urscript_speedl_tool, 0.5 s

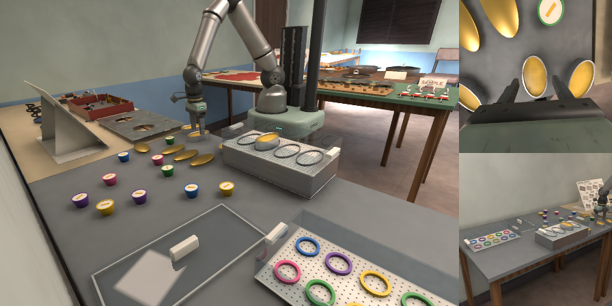R -152 356 993, 0 100 0, -56 0 83, 70. Base. Camera 405, -2 43 90, 100 4 0

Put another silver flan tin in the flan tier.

speedl(in_tool([0.000, 0.000, 0.027, 0.00, 0.00, 0.00]), a=5)
rq_move(93)
set_base([0.000, 0.000, 0.000])
